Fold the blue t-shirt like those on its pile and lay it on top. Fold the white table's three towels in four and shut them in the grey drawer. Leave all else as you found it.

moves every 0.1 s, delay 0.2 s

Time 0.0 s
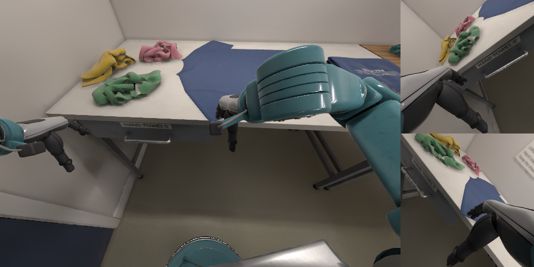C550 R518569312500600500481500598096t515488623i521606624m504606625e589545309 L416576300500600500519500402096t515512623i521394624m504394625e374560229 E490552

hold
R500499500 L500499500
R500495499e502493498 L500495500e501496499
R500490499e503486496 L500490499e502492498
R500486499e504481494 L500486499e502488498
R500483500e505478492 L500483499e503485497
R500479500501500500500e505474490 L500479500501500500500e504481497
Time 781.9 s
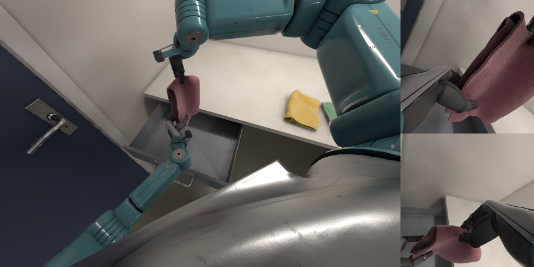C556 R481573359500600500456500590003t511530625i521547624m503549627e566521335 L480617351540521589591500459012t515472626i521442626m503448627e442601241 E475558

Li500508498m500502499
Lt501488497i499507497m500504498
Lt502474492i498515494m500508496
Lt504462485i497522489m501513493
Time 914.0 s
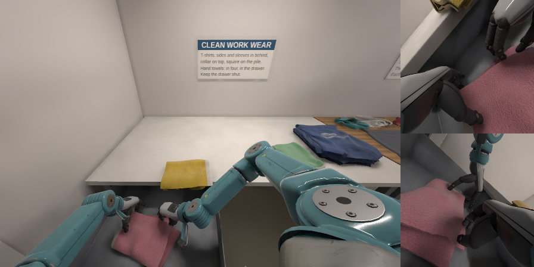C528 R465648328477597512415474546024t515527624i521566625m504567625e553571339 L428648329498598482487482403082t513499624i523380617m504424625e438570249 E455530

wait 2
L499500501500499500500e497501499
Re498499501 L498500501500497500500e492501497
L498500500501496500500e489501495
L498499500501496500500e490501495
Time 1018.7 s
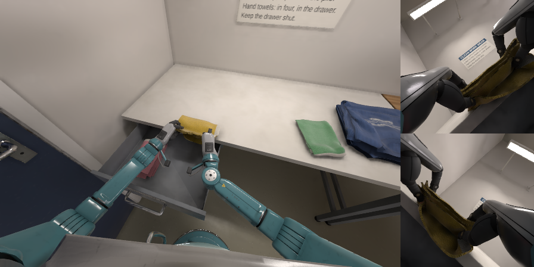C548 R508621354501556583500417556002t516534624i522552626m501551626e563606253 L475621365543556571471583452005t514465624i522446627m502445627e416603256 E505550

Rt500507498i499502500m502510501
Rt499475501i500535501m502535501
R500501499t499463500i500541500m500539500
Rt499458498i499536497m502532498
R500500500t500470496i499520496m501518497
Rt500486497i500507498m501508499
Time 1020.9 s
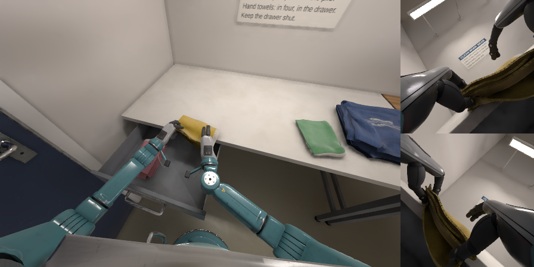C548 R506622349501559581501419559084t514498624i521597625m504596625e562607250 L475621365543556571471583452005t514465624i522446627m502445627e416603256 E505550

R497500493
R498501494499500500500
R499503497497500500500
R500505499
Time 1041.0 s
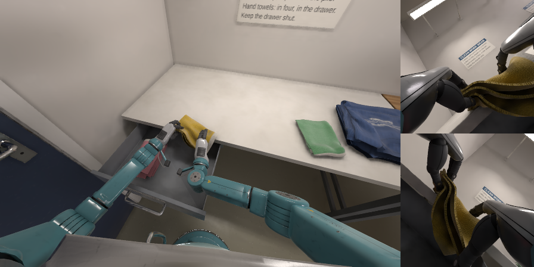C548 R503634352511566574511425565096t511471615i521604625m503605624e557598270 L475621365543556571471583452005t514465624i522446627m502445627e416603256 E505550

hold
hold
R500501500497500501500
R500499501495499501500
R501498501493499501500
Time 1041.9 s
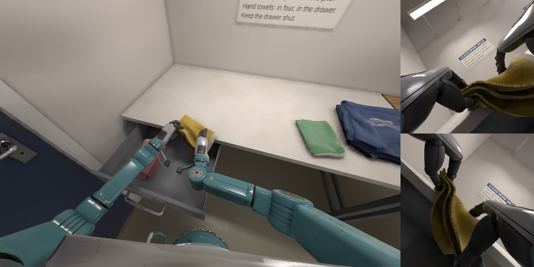C548 R503633352510573567511432572096t511471615i521604624m503606624e560598270 L475621365543556571471583452005t514465624i522446627m502445627e416603256 E505550

R502497502491499502500
R502499502492498501500
R502500502493498501500
R502500503495498501500
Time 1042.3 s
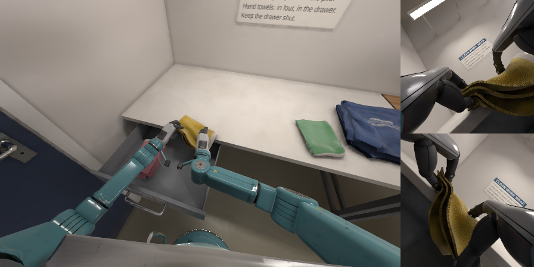C548 R503631352507581558510441580096t511471615i521604625m504605624e562597272 L475621365543556571471583452005t514465624i522446627m502445627e416603256 E505550

R502501504497497500500e507496505
R503501505498497500500e507495506
R504501506498497500500
R504501507498497500500
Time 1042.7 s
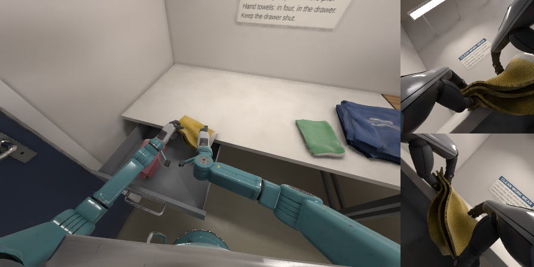C548 R504631353505584554507445583096t511471615i521604625m504605624e565596273 L475621365543556571471583452005t514465624i522446627m502445627e416603256 E505550

R504502509498497500500
R505502510498497500500
R506501511498497500500
R506501511498497500500
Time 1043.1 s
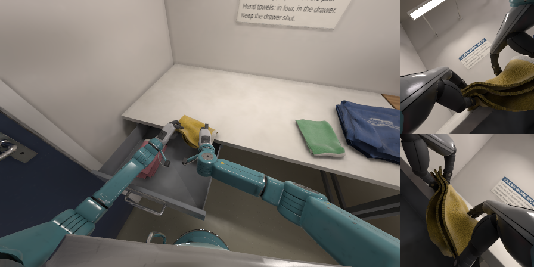C548 R505631356502585553504447585096t511471615i522604625m504605625e567594275 L475621365543556571471583452005t514465624i522446627m502445627e416603256 E505550

R506501512498497500500
R506502513498497500500
R506502513498497500500
R505502511498498500500
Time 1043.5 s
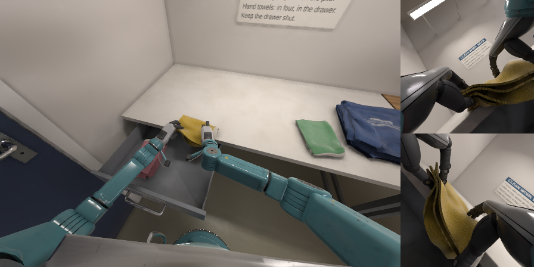C548 R506630361500585552499448585096t511471615i522603625m504605625e569592277 L475621365543556571471583452005t514465624i522446627m502445627e416603256 E505550

R505502509498499500500
hold
hold
hold
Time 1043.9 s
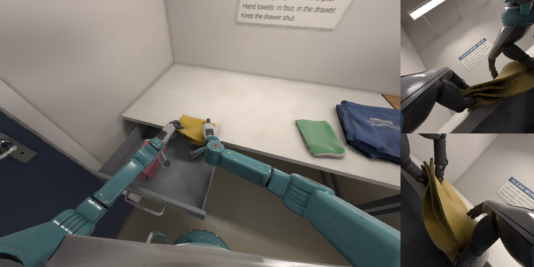C548 R508630364498586551497449586096t511471615i522603625m504605625e570591278 L475621365543556571471583452005t514465624i522446627m502445627e416603256 E505550

hold
R502498501
R502494499
R500494497501501500500
R498495494504501500500
R495497490506502500500
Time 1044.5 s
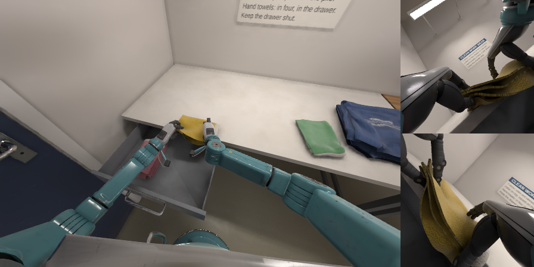C548 R508629364498586550497450586096t511471615i522603625m504604625e571590278 L475621365543556571471583452005t514465624i522446627m502445627e416603256 E505550

R492500487508502500500e495507492
R489502484510502500500e493509491
R490503483510503500500e491510490
R491503483510503500500
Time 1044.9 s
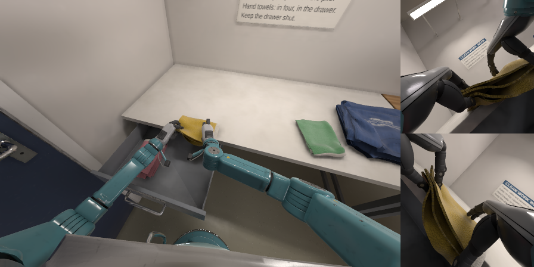C548 R506628360499582557499443582096t511471615i521602625m504603625e570593276 L475621365543556571471583452005t514465624i522446627m502445627e416603256 E505550

R493504484511502500500
R494506483511502499500
R496507484511502499500
R497506487509502500500
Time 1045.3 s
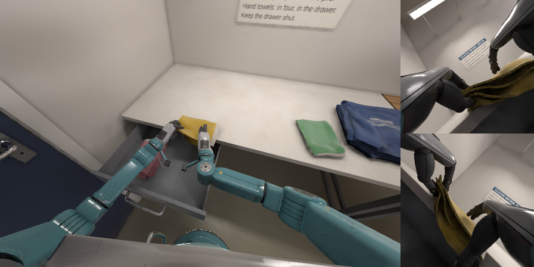C548 R503629354501572569502431572096t511471615i521602625m504603625e567597271 L475621365543556571471583452005t514465624i522446627m502445627e416603256 E505550

R498505491506502500500
R499503496504501500500
hold
hold
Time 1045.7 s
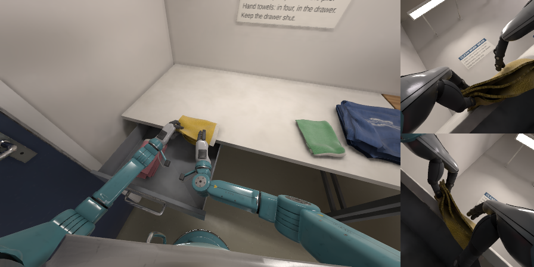C548 R502631348504563578504422562096t511471615i521602625m504603625e564599267 L475621365543556571471583452005t514465624i522446627m502445627e416603256 E505550

hold
Rt500502501i501516493m500514497
Rt501512506i501517493
Rt503518508i501515493m500513497
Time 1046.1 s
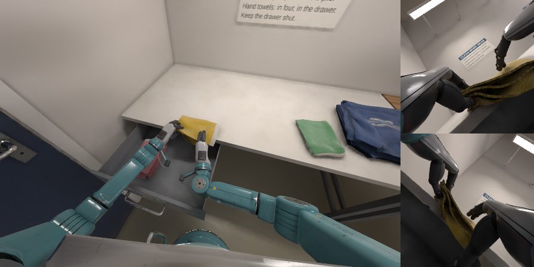C548 R502631348504561579504421561096t511471615i521603625m504603625e563600267 L475621365543556571471583452005t514465624i522446627m502445627e416603256 E505550

Rm500508499
Rt503514504m500506500
Rt502510502m500505500
Rt501505501
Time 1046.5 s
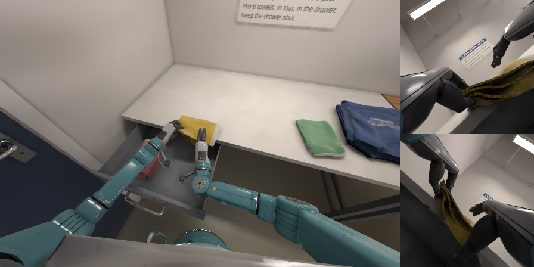C548 R502631348504561579504421561096t513488622i522617619m504619622e563600267 L475621365543556571471583452005t514465624i522446627m502445627e416603256 E505550

hold
hold
R500500502t500501500
R499501505t500502500
R498502509t500503500
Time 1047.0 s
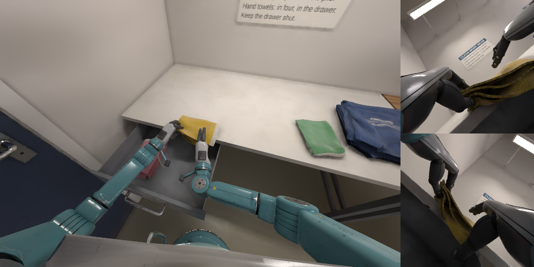C548 R502631348504561579504421561096t515495624i522616620m504623622e563600267 L475621365543556571471583452005t514465624i522446627m502445627e416603256 E505550

R498502511
R499501512t500502501
R501501513t500502501
R502501513t500502500
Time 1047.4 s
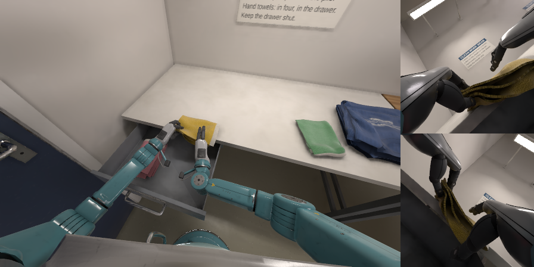C548 R501632351504561579504421561096t515497624i522616620m504623622e561599268 L475621365543556571471583452005t514465624i522446627m502445627e416603256 E505550

R501500512
R501499512t500501500
R502499512
R503500512
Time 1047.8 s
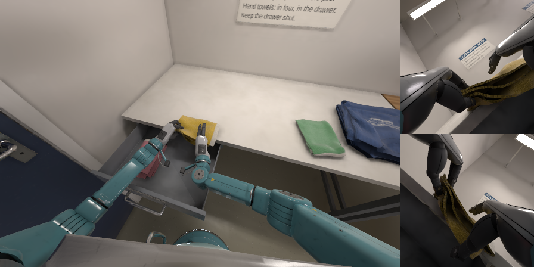C548 R501632357504561579504421561096t515500624i522616620m504623622e559597270 L475621365543556571471583452005t514465624i522446627m502445627e416603256 E505550

R503500512
R503499510
R502499507
R501500504
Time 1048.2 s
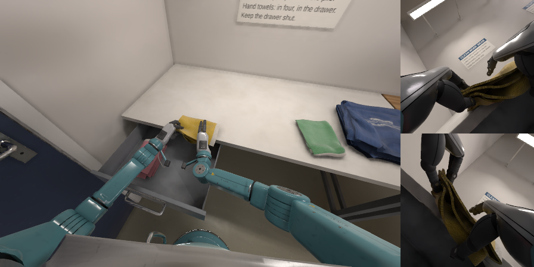C548 R503632363504561579504421561096t515500625i522616620m504623622e558596272 L475621365543556571471583452005t514465624i522446627m502445627e416603256 E505550

hold
hold
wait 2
R500500498
R500499496
